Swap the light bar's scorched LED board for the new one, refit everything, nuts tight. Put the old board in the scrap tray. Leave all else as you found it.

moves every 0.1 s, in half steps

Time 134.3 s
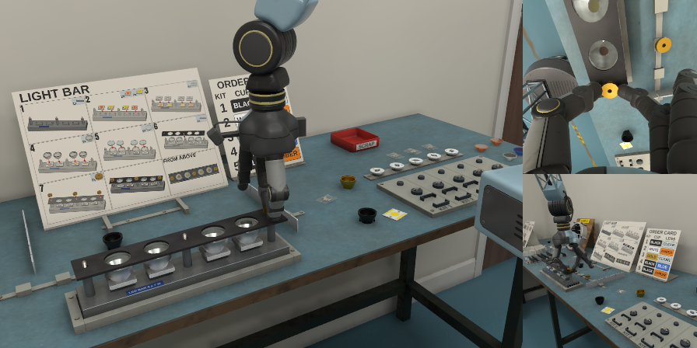C523 R499603456500600500468500595020t500477675i530603673m500520678r470598676e561441429

R498498498498392500500
R498498498500394500500
R500498498500396502500
R500498498500396500500e528510551
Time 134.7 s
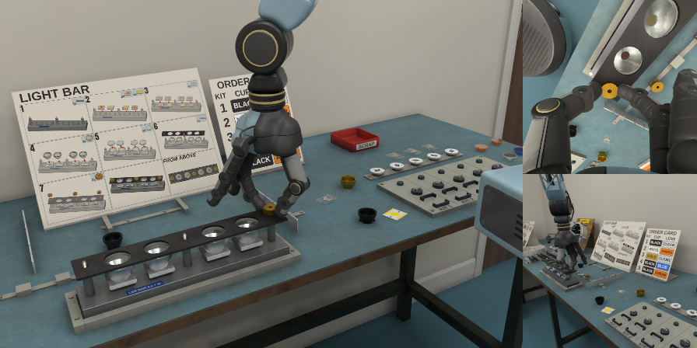C523 R499603456500600500410500543020t500477675i530603673m500520677r470598676e566442438

R500498498500398500500
R500498498500398500500
R500498498500398500500
R500498498500398500500
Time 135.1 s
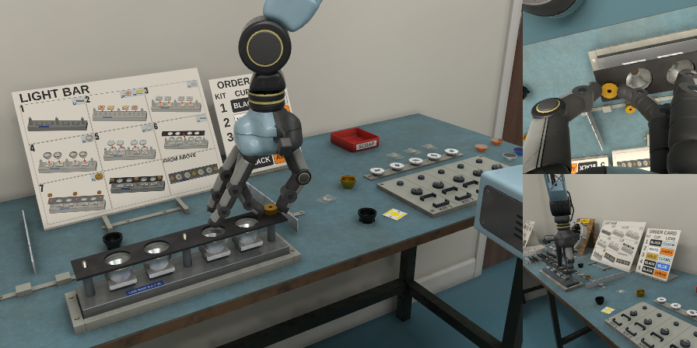C523 R499603456500600501405500468020t500476675i530603673m500520677r470598676e572445449

R500498498498398500500
R502498500500398500500
R502498500500400500500
R502496500500402500500
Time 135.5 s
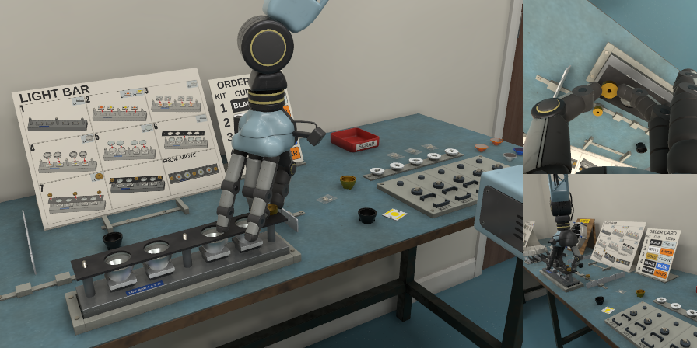C523 R499603456500600500446501416020t500476675i530603673m500520677r470598676e577449459

R502498500500402502500
R502496500500402502500
R500496500500404500500
R500498502500406500500e524532549
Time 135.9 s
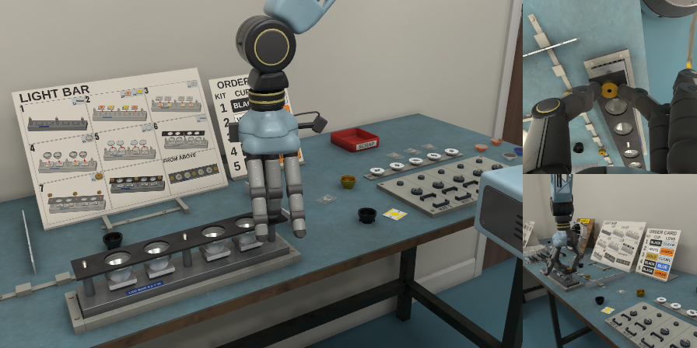C523 R499603456500600500525500403020t500476675i530603673m500520678r470598676e582455468

R502496502502406502500
R502496502502406502500
R500496500500406500500
R500496502500408500500
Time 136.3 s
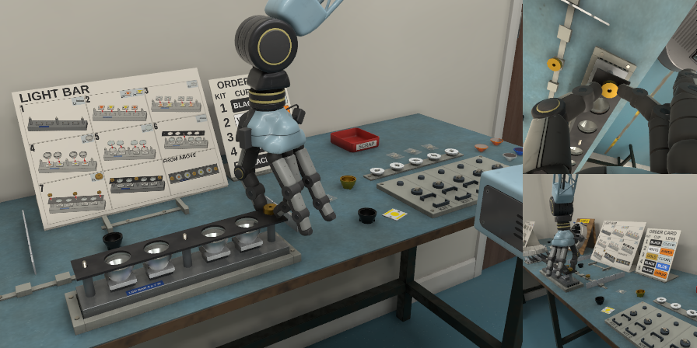C523 R499603456500600500582500442020t500477675i530603673m500520678r470598676e587462478

R500496502500410502500e522538540
R500496502502410502500
R500496502502410500500
R500496500502434500500
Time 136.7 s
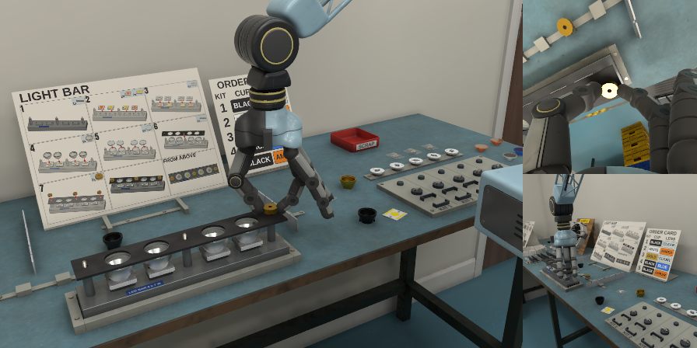C523 R499603456500600500600500504020t500477675i530603673m500520678r470598676e591470485

R500498500500470500500
hold
hold
R500496502t500508497i500504498m500486495
R500494502t500502499i500501499m500496499
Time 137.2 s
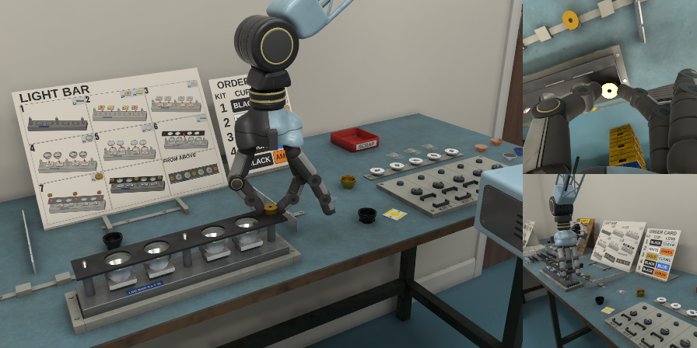C523 R499603456500600500599500511020t500477675i530603673m500520678r470598676e591471486

Rt500499500i500501500m500501500
R500496500500504500500i500499501
R500498500500506500500t500499500i500496503m500500499
R500500498500512500500t500498500m500500499e502500500
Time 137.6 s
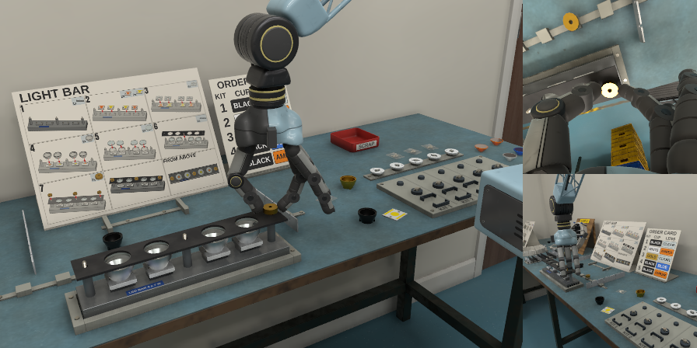C523 R499602457500600500600500509024t500476675i530604673m500522678r470598676e591470486

R500500498500540500500t500496500i500502499m500503499r500503498
R500500500500570500500t500494500i500510494m500507500r500512493
R500500498498586500500i500516489m500506500r500515491
R500500498498592500500i500511492r500516490
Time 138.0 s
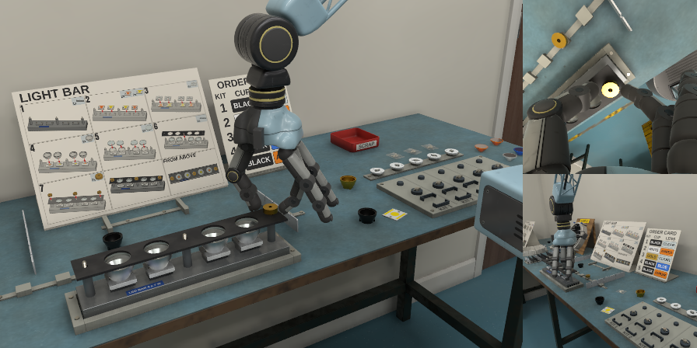C523 R499602456500600500594500465033t500471675i530608670m500528678r470608670e589466482

R502500500500592500500i500513490m500501500r500513491e481466465
R500498500500592498500i500511491r500510492
R500500500498592498500i500509492
R500500500500594500500r500505496
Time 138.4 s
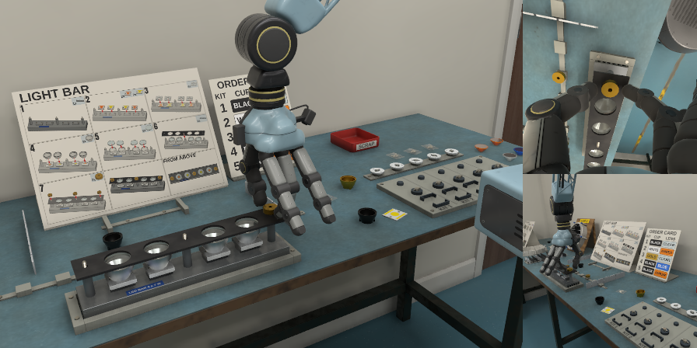C523 R499602456500600500550500413036t500469675i530622659m500529678r470619662e585458474

R500500498500594500500r500505496
R500498498500596500500i500502499r500504496
R500498502498596500500
R500498500498596500500r500503497
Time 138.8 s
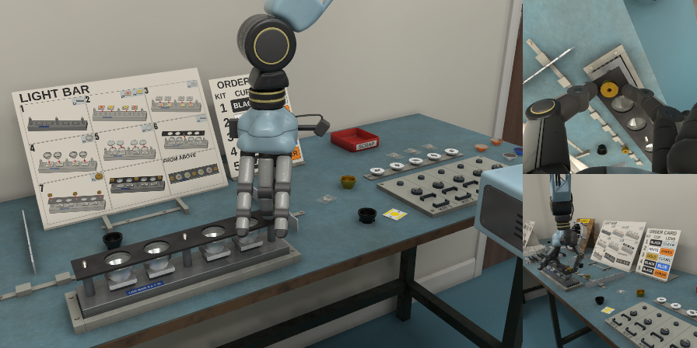C523 R499602456500600500480500402036t500469675i530625656m500529678r470621660e580451464

R502500500500598498500e479478458
R500500498500600498500
R500500498498600500500
R500498500500600500500
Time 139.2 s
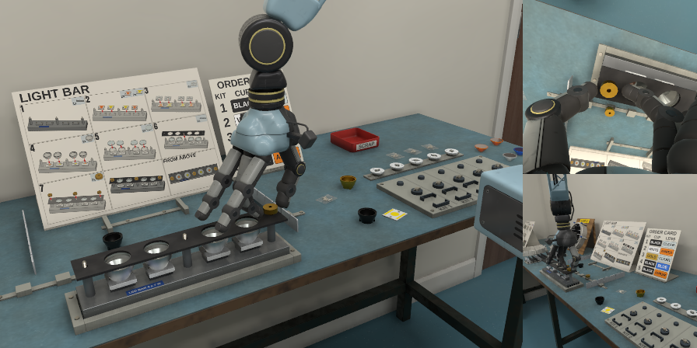C523 R499603456500600500424500435036t500469675i530625657m500529678r470622659e575447454

R502500500500600498500
R500500500500602498500
R500500500500602500500
R500498500500604500500
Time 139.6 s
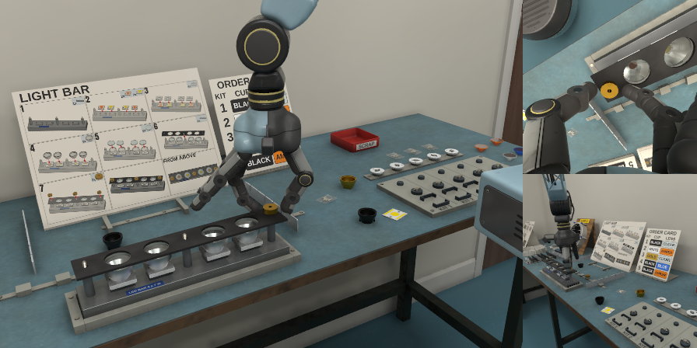C523 R499603456500600500400500505036t500469675i530625657m500529678r470622659e569443444

R500500498500604500500
R500500498500606500500
R500500498500606500500
R500498500500604500500
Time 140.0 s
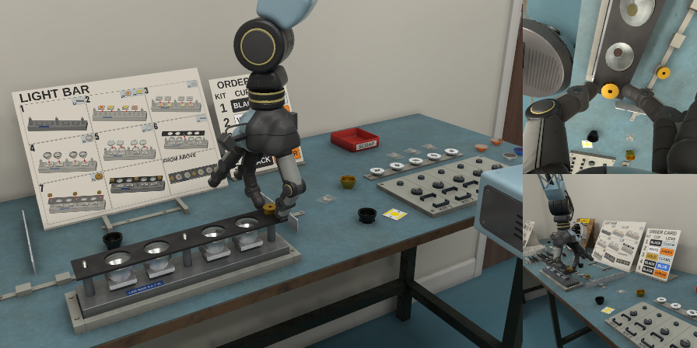C523 R499602456500600500442500581036t500469675i530625657m500529678r470622659e564441434

R500500500500604500500e480496462
R500500500500606500500
R502500500500606498500
R500500500500604498500
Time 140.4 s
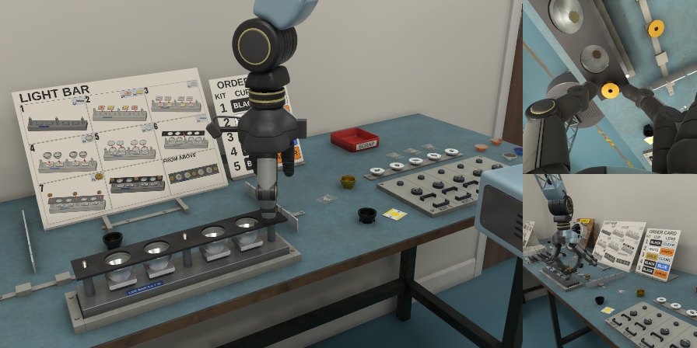C523 R499602456500600500518500598036t500469675i530625657m500529678r470622659e560440425

R500500500500604500500
R502500500500604500500
R502500500500606500500
R498500500500588500500
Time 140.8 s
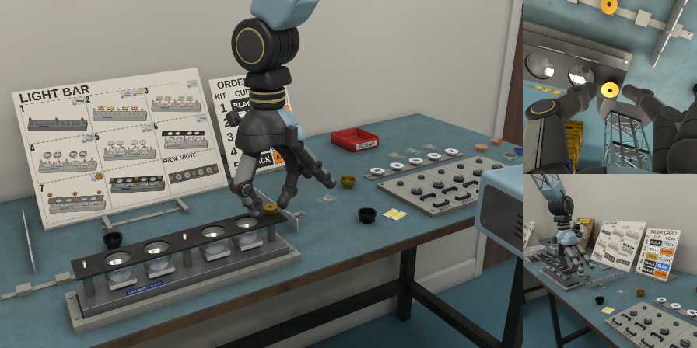C523 R499602456500600499582501557036t500469675i530625657m500529678r470622659e555440416

R498500500502548498500
hold
R502500500500500500500
R502500500
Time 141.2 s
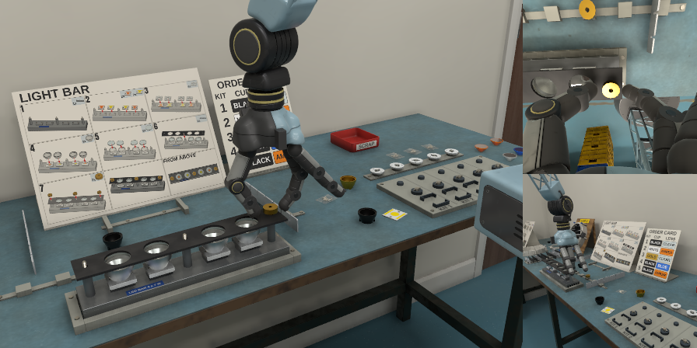C523 R498602456500600500593500537036t500469675i530625657m500529678r470622659e553441413

hold
Rt500502500m500498500r500502498
R500502500t500505500m500495500
R500504500t500509500m500491500
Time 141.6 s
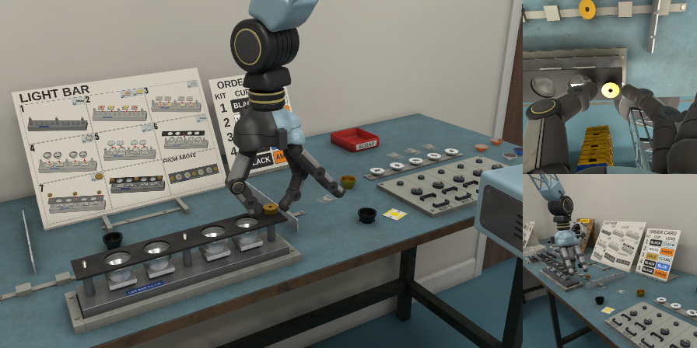C523 R499603456500600500593500538033t500471675i530625657m500527678r470622660e553441413

Rt500501500m500498500
R500500500500498500500t500504499i500498502m500493498r500501499
Rt500507497i500494505m500486495r500497502
R500500500500498500500t500512496i500492507m500481493r500494505
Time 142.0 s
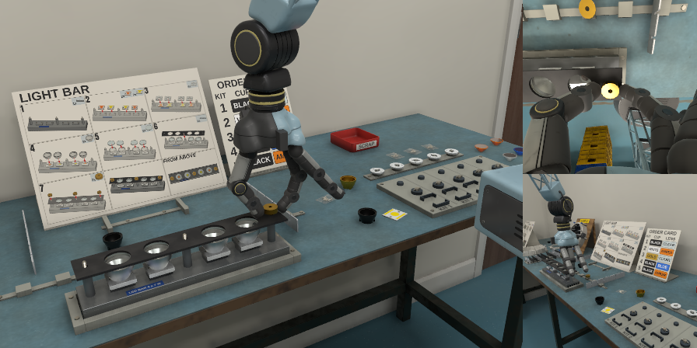C523 R499603456500600500592500539023t500476675i530623659m500522677r470619662e553441413

R500500500500496500500i500492506r500493505
R500498500500480500500t500511497i500492506m500481493r500495504
R500498500500440500500i500492506r500496503
R500498500500408500500i500492505r500499501
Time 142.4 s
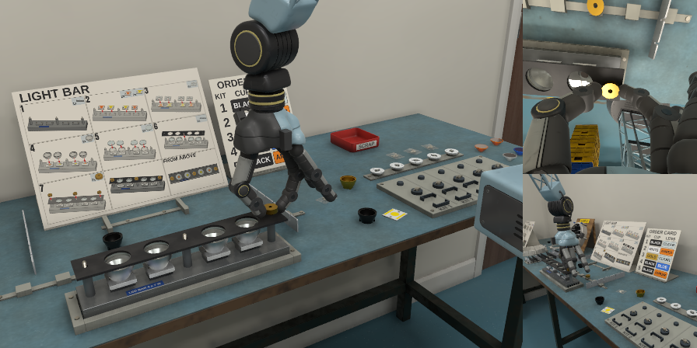C523 R499603456500600500582500557021t500478675i530613666m500522677r470609670e554441416

R500498500500396502500i500492505r500499500
R500498500500394502500i500493504
R500498500500394500500i500492504r500499500e526500551
R500498500500394500500i500493504r500495503
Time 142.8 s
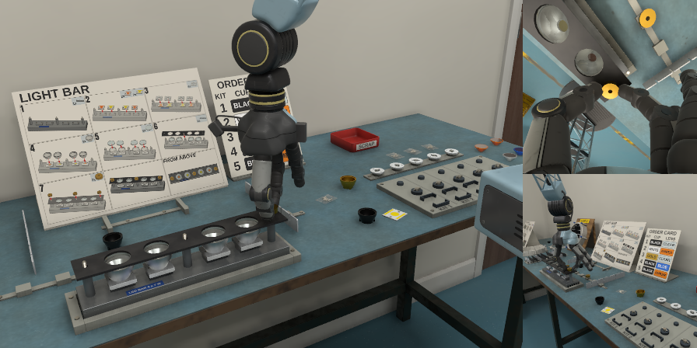C523 R499603456500600500517500598020t500478675i530604672m500521677r470607670e559440425

R500498500500396502500i500494503r500493504
R500498500500396502500i500495502r500493504
R500498500500394500500
R500498500500394500500i500497501r500497501
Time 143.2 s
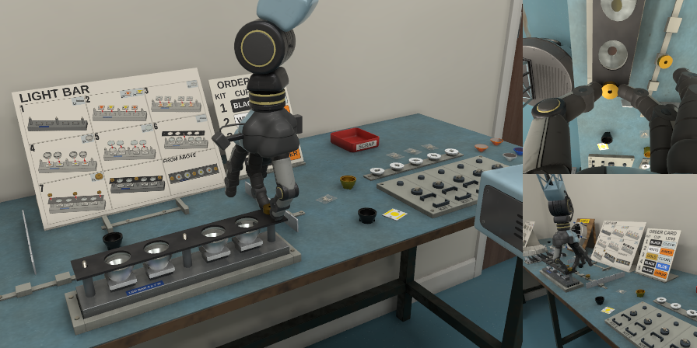C523 R499603456500600501442500581020t500477675i530596675m500521677r470601674e564441434

R500498500500396500500
R500498500500396500500r500497501
R500498498498394500500r500496501
R500498500498396500500
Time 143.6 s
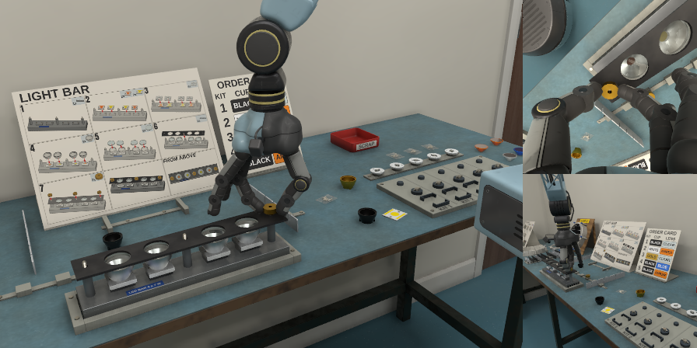C523 R499603456500600500401500516020t500477675i530595676m500520677r470597675e569443444

R500498500500398500500
R500498500500398502500
R500498500500400502500
R500498500500400500500
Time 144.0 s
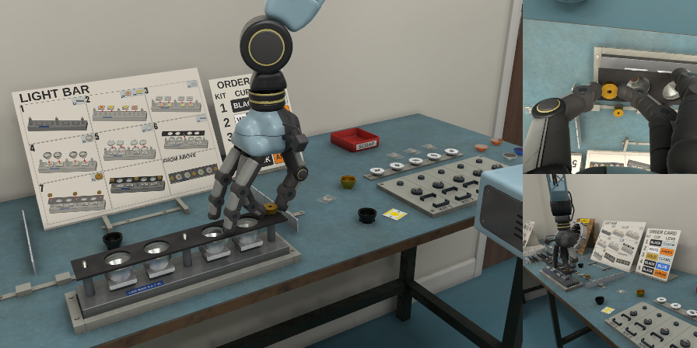C523 R499603456500600500418500443020t500477675i530595676m500520677r470595676e575447454

R500498500500400500500e526524551
R500498500500400502500
R500498500500402502500
R500496500502404500500
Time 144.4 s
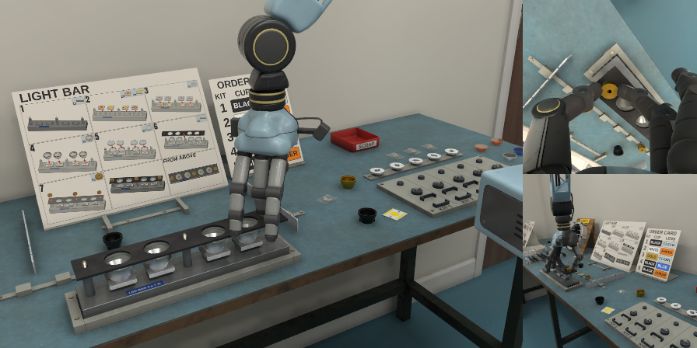C523 R499603456500600500479500402020t500477675i530595676m500520677r470595676e580452464

R500496502502404500500
R500496500500404502500e526534549
R500498500500406500500t500513496m500482494
R502502502500408500500
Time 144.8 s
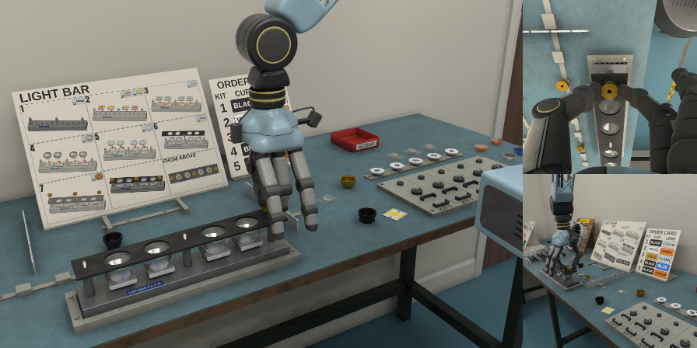C523 R499603456500600500548500412020t500477675i530595676m500520677r470595676e585459474

R500500500500408500500
R502500500500408502500
R502500500500410502500
R502500500502412500500e518538537
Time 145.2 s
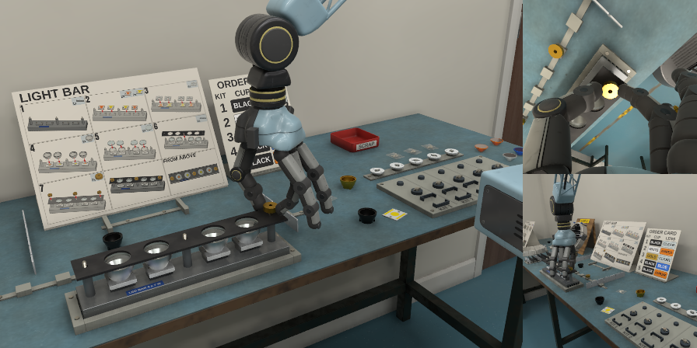C523 R499603456500600500593500463020t500478675i530595676m500521678r470595676e589466482

R500500500502412500500
R500498500500434500500
R500494500500470500500
R500494500
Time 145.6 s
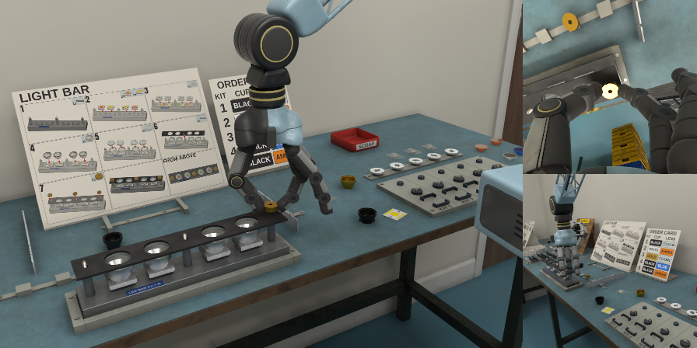C523 R499602456500600500600500509020t500478675i530595676m500521678r470595676e592472487

hold
hold
R500496500500502500500
R500480502500512500500
